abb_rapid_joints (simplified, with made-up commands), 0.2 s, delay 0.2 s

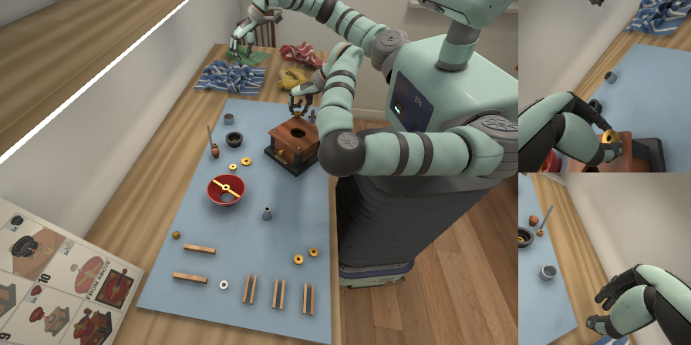R joints 80 85 -44 99 113 -88 47, 570 -321 202, 0 0 -100, 97 26 0, 17, tips 12 24 105, 18 54 105, 3 54 105. L joints 99 23 -61 115 102 -131 134, 415 -88 124, 3 3 -100, -96 29 -2, 8, tips 13 -24 104, 13 -54 106, 5 -37 56. Torso joints 179. Camera 598 555 594, -6 -65 -76, -100 9 0
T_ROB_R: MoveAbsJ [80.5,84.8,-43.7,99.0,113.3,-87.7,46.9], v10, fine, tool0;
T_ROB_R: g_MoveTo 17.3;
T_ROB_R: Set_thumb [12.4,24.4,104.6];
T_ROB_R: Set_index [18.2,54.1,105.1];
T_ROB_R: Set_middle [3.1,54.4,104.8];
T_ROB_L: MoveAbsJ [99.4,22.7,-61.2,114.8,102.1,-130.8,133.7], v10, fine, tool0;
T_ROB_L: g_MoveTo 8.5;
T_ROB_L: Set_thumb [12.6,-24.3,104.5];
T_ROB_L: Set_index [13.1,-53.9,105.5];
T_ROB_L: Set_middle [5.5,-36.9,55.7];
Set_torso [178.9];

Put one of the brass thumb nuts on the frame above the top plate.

T_ROB_R: g_MoveTo 17.4;
T_ROB_R: Set_thumb [12.5,24.3,104.6];
T_ROB_R: Set_index [18.2,54.5,105.1];
T_ROB_R: Set_middle [3.1,54.5,104.8];
T_ROB_L: MoveAbsJ [98.7,22.6,-61.6,115.0,101.1,-130.5,133.7], v20, fine, tool0;
T_ROB_L: g_MoveTo 10.8;
T_ROB_L: Set_thumb [12.9,-22.3,104.6];
T_ROB_L: Set_index [12.9,-55.9,105.6];
T_ROB_L: Set_middle [5.5,-37.0,55.9];
